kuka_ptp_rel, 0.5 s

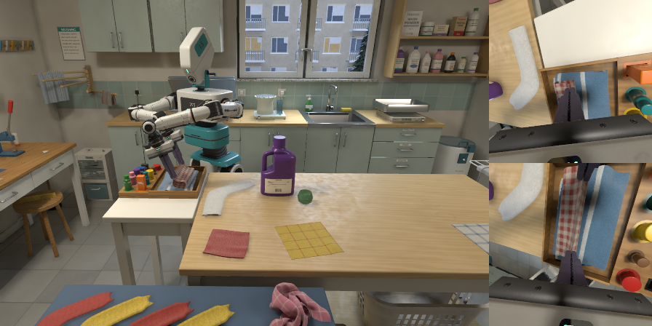R joints 84 5 -84 86 -82 81 -134, 375 118 92, -20 28 -94, 53 -77 -34, 2. L joints 102 20 -113 68 -77 97 78, 520 216 92, -19 29 -94, 53 -78 -34, 2. Torso joints 376. Base. Camera 1392 1265 681, -76 -54 -37, -58 81 0

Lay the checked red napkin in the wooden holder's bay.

R: PTP_REL {A1 -1.78, A2 2.76, A3 -0.88, A4 -0.13, A5 -0.89, A6 -0.78, A7 -3.21}
R: GRIP(2.0)
L: PTP_REL {A1 -2.96, A2 -4.65, A3 -0.06, A4 -6.37, A5 -0.46, A6 -0.98, A7 -1.25}
L: GRIP(1.7)
